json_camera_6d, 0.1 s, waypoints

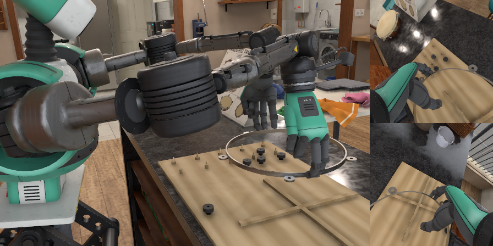R 244 66 739, 0 75 66, 17 65 -74, 76, tips 15 2 125, 24 93 125, 7 93 125, -10 40 67, -22 39 60. L 213 7 928, 12 99 -9, 12 -11 -99, 76, tips 15 -2 124, 24 -93 125, 6 -93 125, -10 -40 66, -21 -39 60. Base. Camera 444, -6 -95 -30
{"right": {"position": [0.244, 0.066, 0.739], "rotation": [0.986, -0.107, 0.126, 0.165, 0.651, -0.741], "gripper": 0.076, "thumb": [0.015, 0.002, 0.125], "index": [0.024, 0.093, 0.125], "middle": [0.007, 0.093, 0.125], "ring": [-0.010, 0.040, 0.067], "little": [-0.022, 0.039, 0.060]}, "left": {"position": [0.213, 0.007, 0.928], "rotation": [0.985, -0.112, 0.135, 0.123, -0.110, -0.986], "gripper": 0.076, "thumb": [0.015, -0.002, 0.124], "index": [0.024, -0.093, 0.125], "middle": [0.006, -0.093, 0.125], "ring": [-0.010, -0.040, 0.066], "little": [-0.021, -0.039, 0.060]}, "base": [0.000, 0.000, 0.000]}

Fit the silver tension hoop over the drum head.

{"right": {"position": [0.218, 0.049, 0.795], "rotation": [0.997, -0.068, 0.027, 0.065, 0.667, -0.742], "gripper": 0.061, "thumb": [0.015, 0.001, 0.125], "index": [0.023, 0.085, 0.126], "middle": [0.007, 0.084, 0.125], "ring": [-0.010, 0.040, 0.067], "little": [-0.021, 0.039, 0.059]}, "left": {"position": [0.211, -0.009, 0.977], "rotation": [0.994, -0.084, 0.073, 0.063, -0.116, -0.991], "gripper": 0.062, "thumb": [0.015, -0.002, 0.124], "index": [0.023, -0.082, 0.126], "middle": [0.006, -0.085, 0.125], "ring": [-0.010, -0.040, 0.066], "little": [-0.021, -0.039, 0.059]}, "base": [0.000, -0.001, 0.000]}
